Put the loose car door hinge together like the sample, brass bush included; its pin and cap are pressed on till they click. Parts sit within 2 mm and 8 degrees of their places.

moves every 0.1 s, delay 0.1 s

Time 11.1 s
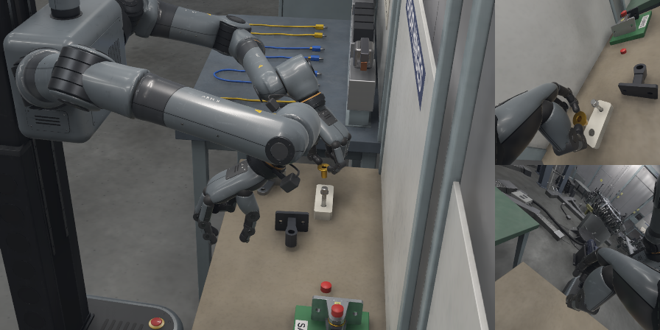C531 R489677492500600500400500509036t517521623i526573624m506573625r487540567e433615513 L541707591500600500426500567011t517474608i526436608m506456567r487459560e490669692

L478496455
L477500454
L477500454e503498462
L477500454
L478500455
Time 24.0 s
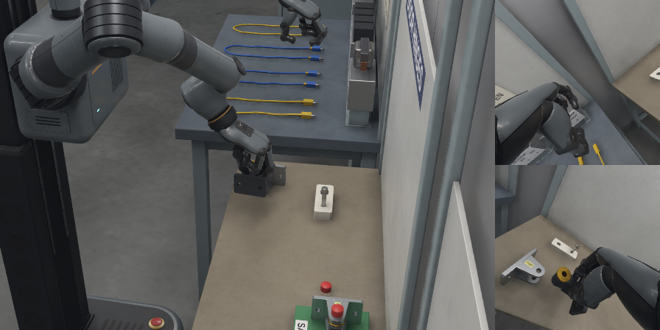C531 R501705584500600500596500473012t517533623i525562625m506562625r486543556e443600532 L534669677500600500402500521021t517480608i526428609m506456575r487459566e447640745

R503510503
R504513503500499500500
R503513503
R500516501
R499518500
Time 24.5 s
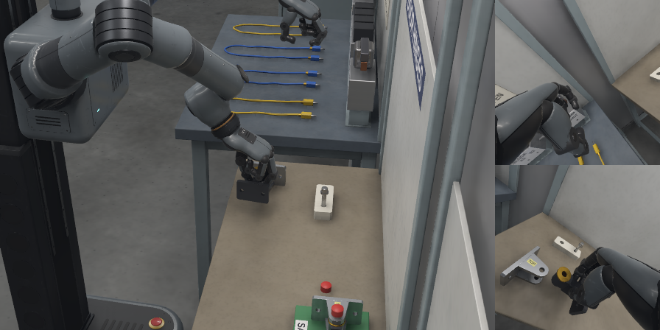C531 R503712585500600500596500473012t517533623i525562625m506562625r486543556e449604534 L534669677500600500402500521021t517480608i526428609m506456575r487459566e447640745

R499517500
R500513501
R500509501
R499506500
R499502500
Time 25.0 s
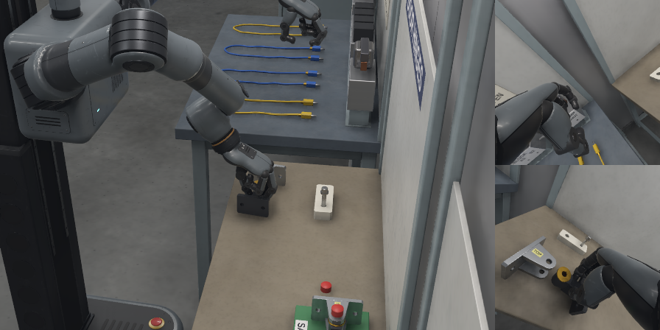C531 R503721585500600500596500473012t517533623i525562625m506562625r486543556e453609536 L534669677500600500402500521021t517480608i526428609m506456575r487459566e447640745

R500501502
R501501504
R501501506
R501501508
R502501510
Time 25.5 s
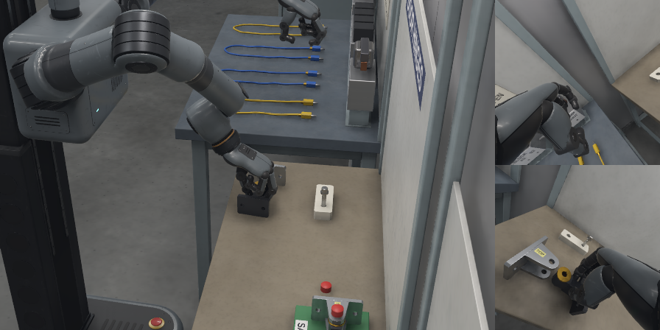C531 R504721586500600500596500473012t517533623i525562625m506562625r486543556e455609537 L534669676500600500402500521021t517480608i526428609m506456575r487459566e447640745

R502501510
R502501511
R502501510
R502501509
R501501507
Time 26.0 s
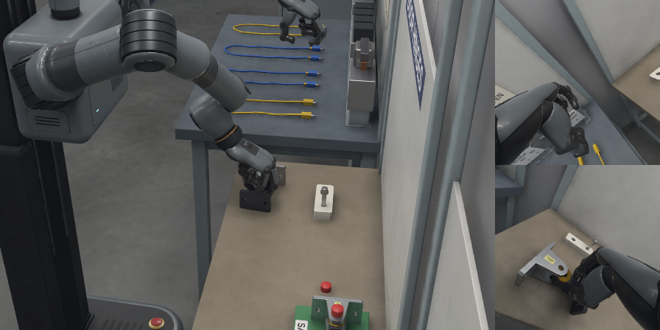C531 R505721592500600500596500473012t517533623i525562625m506562624r486543556e457610541 L534669677500600500402500521021t517480608i526428609m506456575r487459566e447640745

R501501505
R501501504
R501501503
R500501502
hold
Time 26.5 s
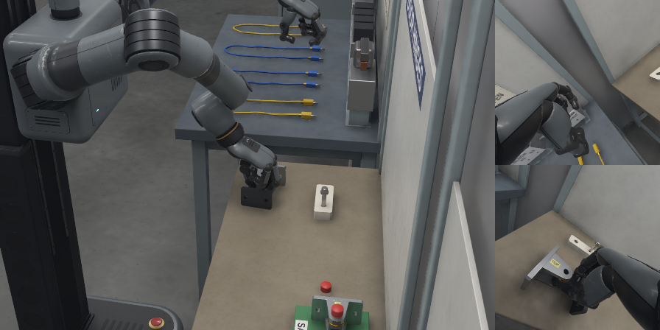C531 R505721594500600500596500473012t517533623i525562625m506562624r486543556e458610542 L534669677500600500402500521021t517480608i526428609m506456575r487459566e447640745

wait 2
R500501501500499500500
hold
R500502501t504520493i499488496m500490496
Rt501507498i500496499m500496499
Rt500499500i500501500m500501500
Rt500499500i500501500m500501500
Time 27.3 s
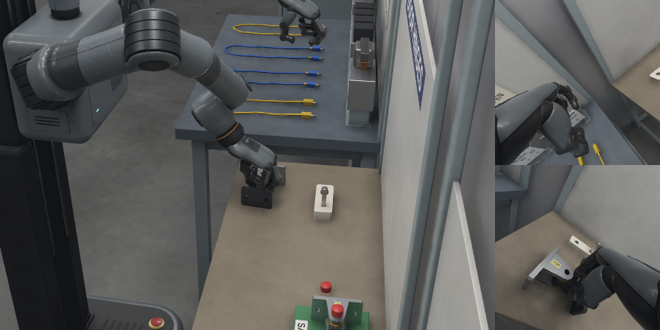C531 R506721594501600500597499474014t517532623i525562625m506562625r486543556e458610542 L534669677500600500402500521021t517480608i526428609m506456575r487459566e447640745

Rt500499500i500502500m500502500
Rt500498500i500502500m500502500
Rt500494500i501505500m500505500r500499502
Rt500491500i501508500m500508500r500499505
Rr500499505
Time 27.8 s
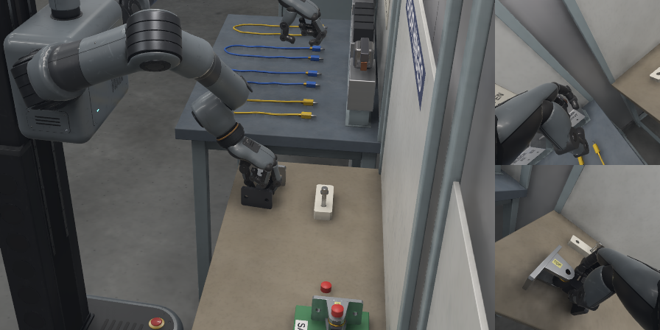C531 R505722594500600500597500474024t517527623i525567625m506567625r487542557e458611542 L534669677500600500402500521021t517480608i526428609m506456575r487459566e447640745

Ri500503500r500499505
Rr500499505
Rr500499504
R500498500r500499503
R499489500
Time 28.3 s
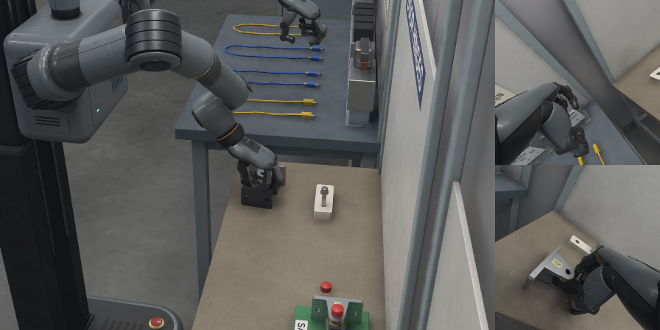C531 R506721594500600500597500474034t517521623i526572625m506572625r487541565e458611542 L534669677500600500402500521021t517480608i526428609m506456575r487459566e447640745

R500478499
R503469498e485481494
R507465497t500502501i500497500m500497500
R521472493500502500500t500502500i500498499m500498499
R536483487500504500500t501511498i500494499m500494498r500500498
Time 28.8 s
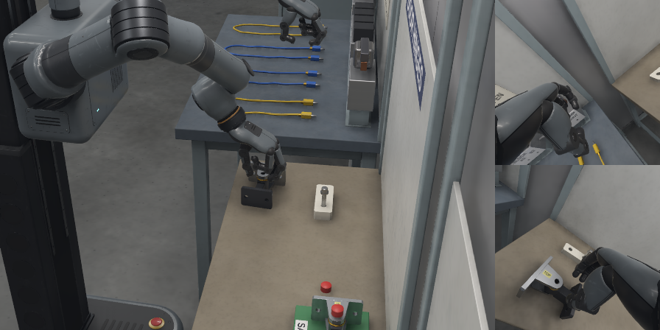C531 R508707593501600500596499474032t517522624i526570625m506571625r487540566e451603539 L534669677500600500402500521021t517480608i526428609m506456575r487459566e447640745

R545493483500505501500t500502500i500499500m500499500r500500501
R549498482500505501500t501508499i500497500m500497500r500500499
R548500482500505500500t500497501i500501501m500500501r500500501
R543500484501505499500
R531502489i500501500
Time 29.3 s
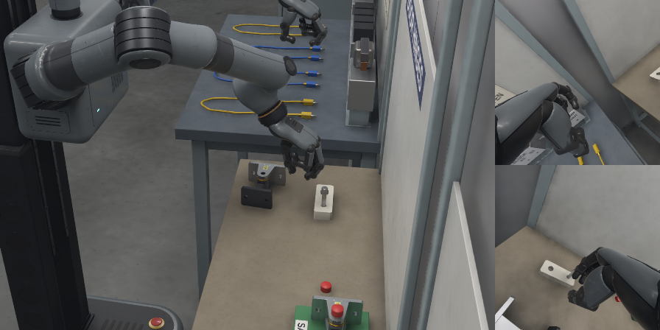C531 R532705583499600500594501465023t517528623i525568625m506567624r487540566e456610538 L534669677500600500402500521021t517480608i526428609m506456575r487459566e447640745

R518505494500502499500
R507504497
R502501499
hold
hold
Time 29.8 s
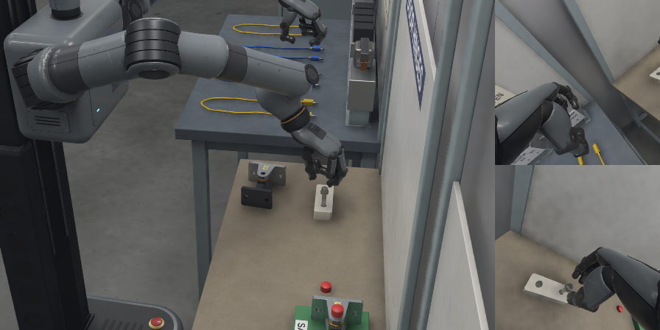C531 R539706581500600500593500462026t517525624i525568625m506568625r487540567e458613539 L534669677500600500402500521021t517480608i526428609m506456575r487459566e447640745

R502505500
R505510499e505504506
R504514499
R502512500t500504500i500498500m500497500
R499510500t500506500i500496500m500495500
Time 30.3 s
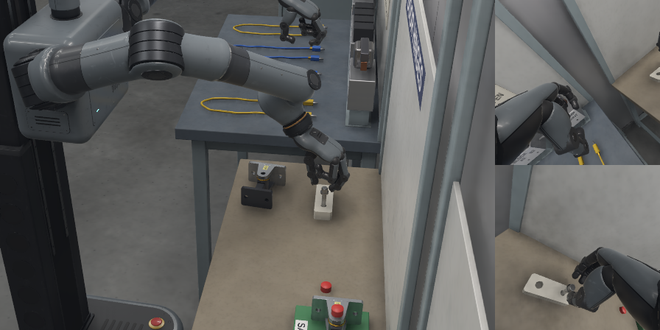C531 R541711581500600500593500462026t517525624i525568625m506568625r487540567e460615541 L534669677500600500402500521021t517480608i526428609m506456575r487459566e447640745

R499506500i500496500m500495500
R500504500t500505500i500495500m500495500
Rt500504500i500495500m500495500
R500500500t500504500i500495500m500495500
Rt500505500i500495500m500495500
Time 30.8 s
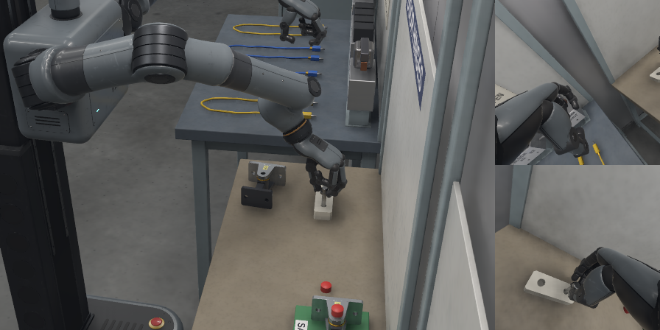C531 R541713581500600500593500462011t517533624i525561625m506560625r487540567e461616542 L534669677500600500402500521021t517480608i526428609m506456575r487459566e447640745

Rt499500500i500497500m500499500
Rt500504498i500499499m500498498
Rt501508497i500498499m500497498r500500498
Rr500500497
Rt501508498i500496499m500496499r500500497
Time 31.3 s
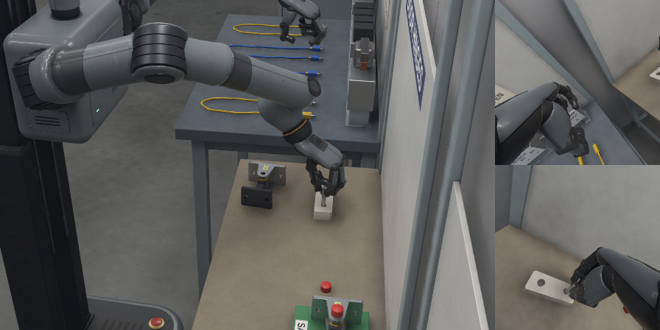C531 R541713581500600500593500462007t517535623i525559625m506558624r487540565e461616541 L534669677500600500402500521021t517480608i526428609m506456575r487459566e447640745

Rr500500497
Rr500500497
Rr500500497
Rr500500497
hold
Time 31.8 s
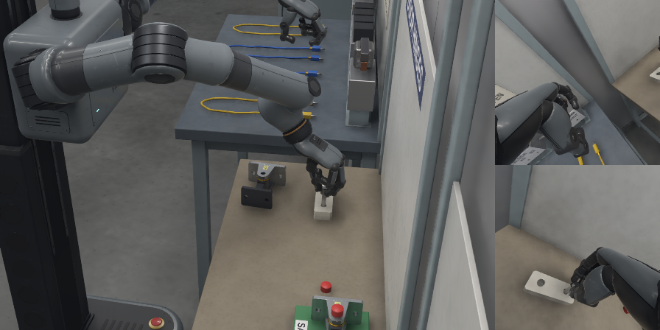C531 R541713581500600500593500462007t517535623i525559625m506558625r487540561e461616541 L534669677500600500402500521021t517480608i526428609m506456575r487459566e447640745

R500498500m500496498r500501498
R500490500
R500481501
R498472501t500507498r500501499
R495467502
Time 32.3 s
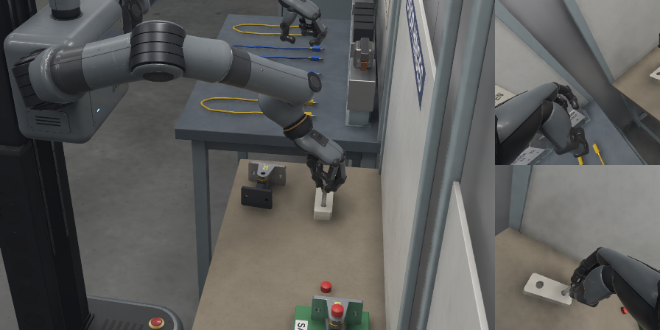C531 R541708581500600500593500462006t517535623i525559625m506558625r487541558e458613540 L534669677500600500402500521021t517480608i526428609m506456575r487459566e447640745

R488469508500498500500t501508498r500501499
R478475514499496500500m500495498r500501499
R468486520498495499500i500496499
R462495524498494499500t501509497i500495498e490482505
R459500527498494499500e492483508
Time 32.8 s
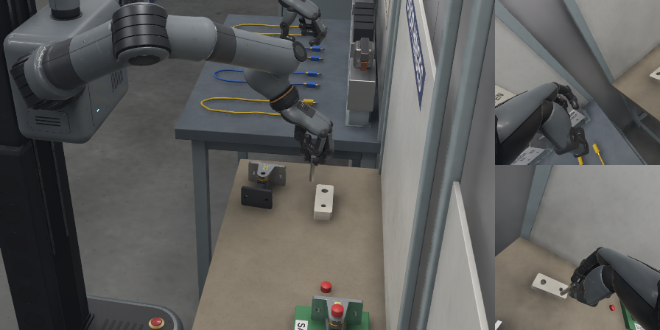C531 R530695588502600498595498468006t517536623i525559625m506558625r486543557e452603539 L534669677500600500402500521021t517480608i526428609m506456575r487459566e447640745

R459500526498494499500e494486509
R462500524498495499500e496488509
R466501522499495500500e497490510
R476504515499496500500
R487505508
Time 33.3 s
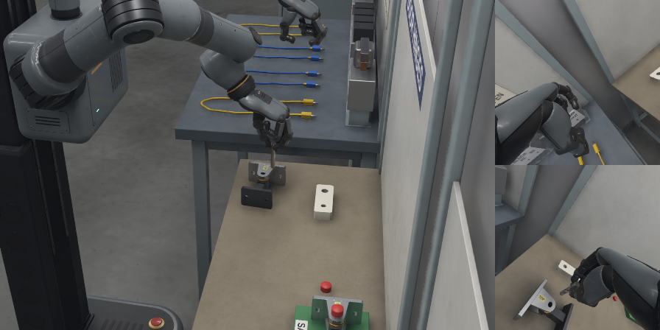C531 R510695601504600496597495478006t517536623i525559624m506558625r486543557e450597544 L534669677500600500402500521021t517480608i526428609m506456575r487459566e447640745

R495504503
hold
hold
hold
hold
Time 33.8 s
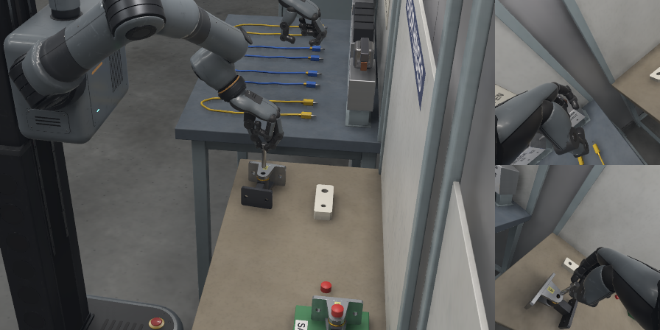C531 R508697602504600495598495479006t517536623i525559624m506558625r486543557e450597545 L534669677500600500402500521021t517480608i526428609m506456575r487459566e447640745

R499502500
R499504500
R499506499499500500500
R500506499
R500505499
R500505500
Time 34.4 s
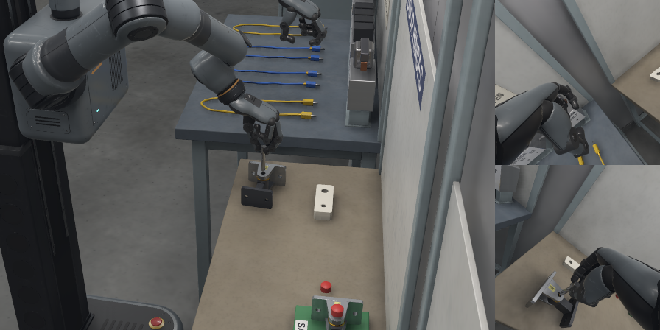C531 R508699602504600495598495479006t517536623i525559624m506558625r486543557e452598546 L534669677500600500402500521021t517480608i526428609m506456575r487459566e447640745

R499505500
R500505500
R500506500
R500506500
R500505500
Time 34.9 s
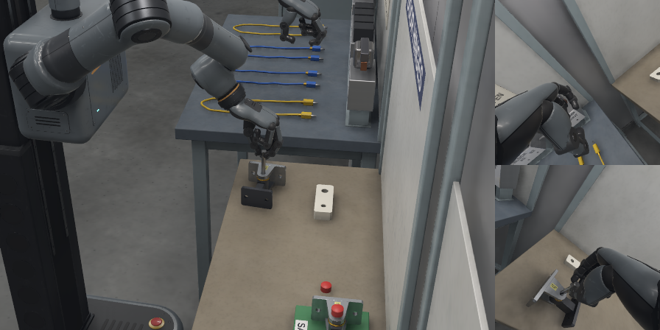C531 R508703602504600494598495479006t517536623i525559624m506558625r486543557e453600547 L534669677500600500402500521021t517480608i526428609m506456575r487459566e447640745

R500505500
R499506500
R499506500
R500504500
R500502500t500508497m500494497
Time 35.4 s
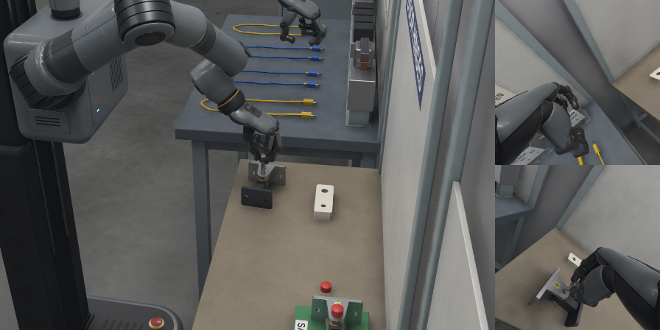C531 R508706602504600495598495479006t517536623i525559624m506558625r486543557e455601548 L534669677500600500402500521021t517480608i526428609m506456575r487459566e447640745

hold
hold
hold
R500504500t500512497i500494499m500493497
R500506500t501520493i499490497m500489495r500500501
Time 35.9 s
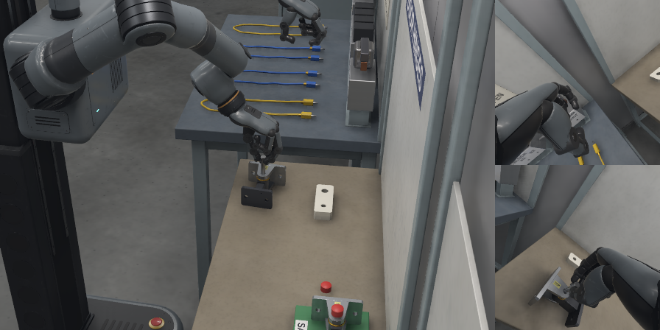C531 R508706602504600494598495479006t517536623i525558624m506557624r486543557e455601548 L534669677500600500402500521021t517480608i526428609m506456575r487459566e447640745

R500509500t502526489i499487495m500487493
R500510500m500486492
R500510499t503526489i499487495m500485492r500500499
R499513499
R500516499
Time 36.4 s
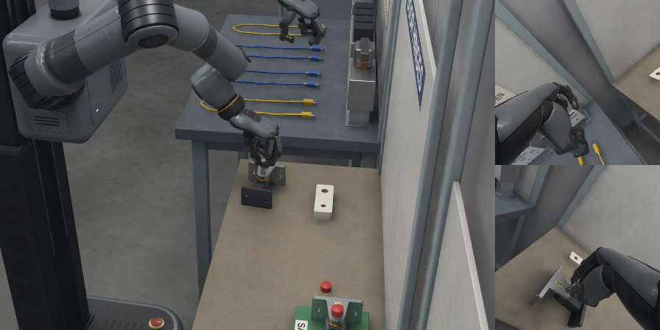C531 R507709602505600494598494479004t516537623i524557624m506558624r486543557e457603549 L534668677501600500402501521021t517480608i526428609m506456575r487459566e447640745

R500516499
R500514499
R500513499
R500512499
R500512499
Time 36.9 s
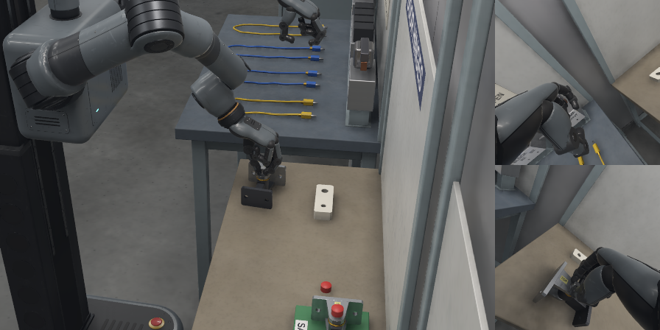C531 R508714602505600494598494479004t516536623i524557624m506557624r486543556e459606550 L534668677500600500402500521021t517480608i526428609m506456575r487459566e447640745

R500512499t504527488m500486493
R500513499
hold
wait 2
R500508499
R500503499t503521492i499490496m500489495
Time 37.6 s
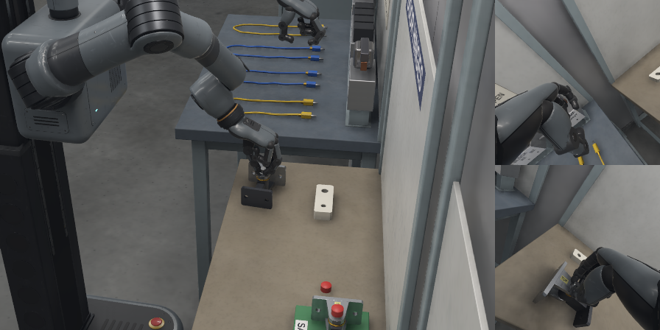C531 R508714602506600495597493479004t516537623i524557624m506558625r486543556e459606550 L533668677501600500402501521021t517480608i526428609m506456575r487459566e447640745

R500502499t501507498i500496499m500496498
Rt500499500i500501500m500501500
Rt500499500
Rt500498500i500502500m500502500
Rt500498500i500502500m500503500
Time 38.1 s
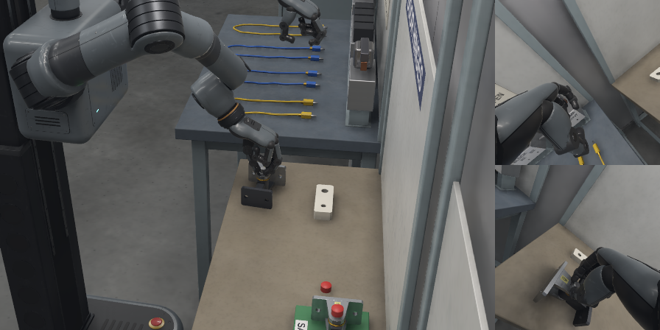C531 R507714602504600495598494479008t516534623i525559624m506559625r486543556e458606550 L534668677500600500402500521021t517480608i526428609m506456575r487459566e447640745

Rt500494500i501506500m500507500r500499502
Rt500489500i501512500m500510500r500499505
Rt500491500i501514501m500507500r500498506
Rt500496500i501512501r500498506
R501499500i500504500r500499505
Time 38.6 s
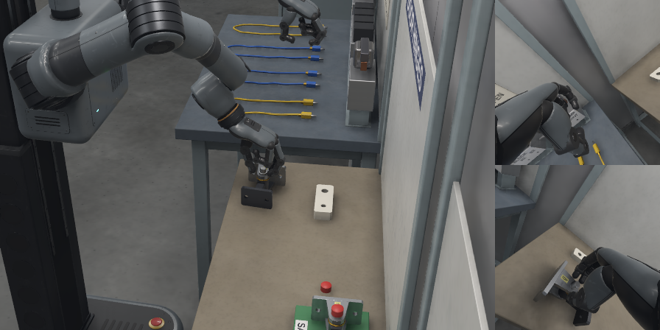C531 R507714602504600495598495479030t516524623i526572625m506569625r487540563e459606550 L534669677500600500402500521021t517480608i526428609m506456575r487459566e447640745

R500488500i500498500
R501478497t501498500i500498500m500502500r500500502
R505477484e485486485
R510482469500502500500t500498500
R515491456501503500500
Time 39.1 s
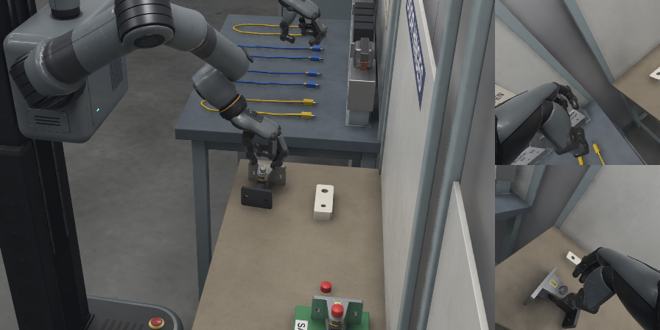C531 R510705596504600494597495478032t517523623i526571624m506571625r487540566e452601543 L534668677500600500402500521021t517480608i526428609m506456575r487459566e447640745

R518498449501503501500
R518500447501503501500
R518500449501503501500
R518499448501503500500
R518499448501503500500
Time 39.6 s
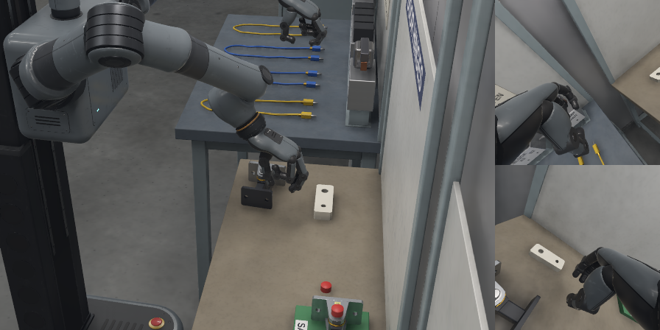C531 R519704567503600496596497472032t517522623i526571624m506571625r487540566e442604526 L534669677500600500402500521021t517480608i526428609m506456575r487459566e447640745

R517500448501503501500e483516474
R518500448501503501500
R518500448501503500500e487518479
R518499448501503500500e488518481
R517500448501504500500
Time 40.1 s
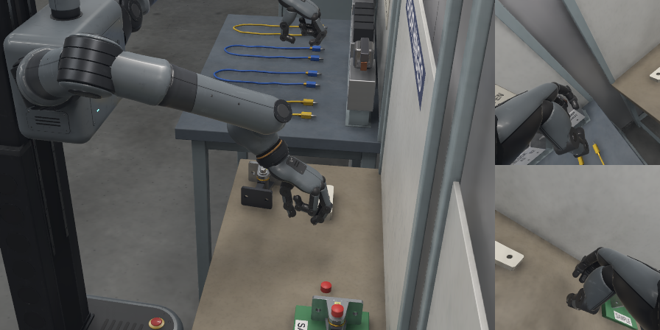C531 R528705539501600498594499467032t517522623i526571624m506571625r487540566e434613514 L534669677500600500402500521021t517480608i526428609m506456575r487459566e447640745

R518501449501503500500
R516506453501503500500
R513513460501503500500
R509523476
R504531490
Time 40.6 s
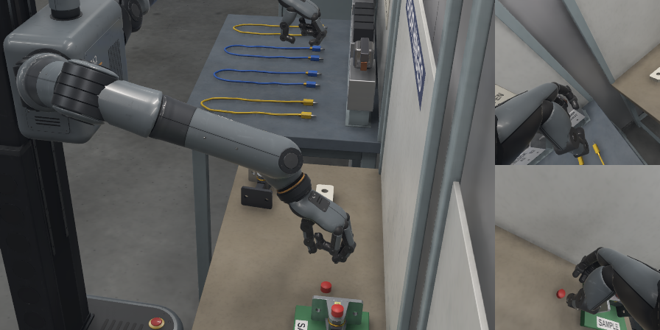C531 R535710517500600500593500462032t517522623i526571624m506571625r487540566e435621511 L534669676500600500402500521021t517480608i526428609m506456575r487459566e447640745

R501529498
R500521500
R499512501
hold
hold
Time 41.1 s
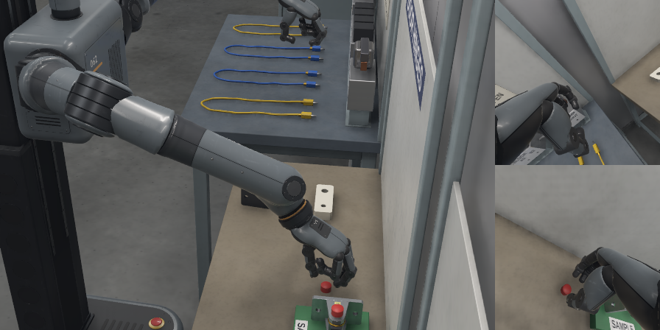C531 R535720516500600500593500462032t517522623i526571624m506571625r487540566e438625512 L534669677500600500402500521021t517480608i526428609m506456575r487459566e447640745

R500500500
R500501501
R500506503
R500511504
R500513503
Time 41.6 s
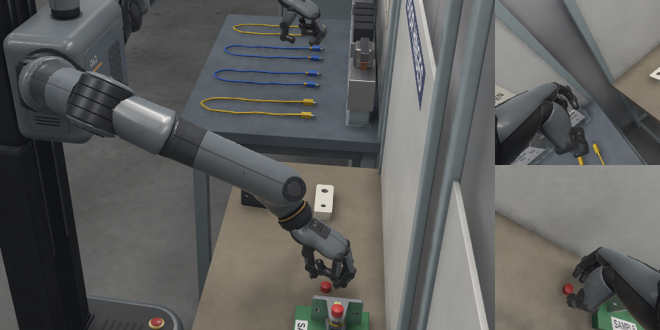C531 R535723517500600500593500462032t517522623i526571624m506571625r487540566e439626512 L534669677500600500402500521021t517480608i526428609m506456575r487459566e447640745

R500512501t500502500i500498500m500497500
R500509500t500505500i500496500m500495500
R500506500i500496500m500495500e504500503
Rt500504500i500496500m500495500
R500501501t500503500i500496500m500495500
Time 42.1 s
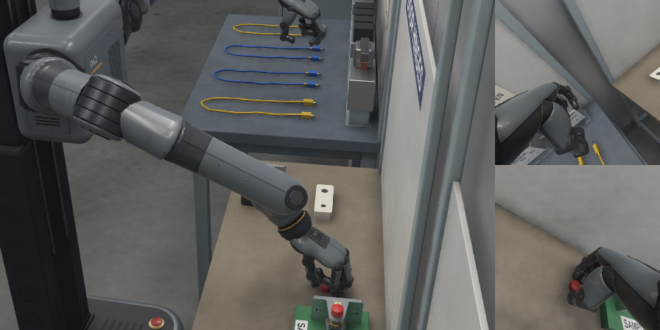C531 R535727517500600500593500462023t517527623i525567624m506565625r487540566e441627513 L534669677500600500402500521021t517480608i526428609m506456575r487459566e447640745

Rt500503500i500496500m500495500
Rt500503500i500496500m500495500
Rt500504500i500496500m500495500
Rt500499500i500496500m500499499
Rm500500499
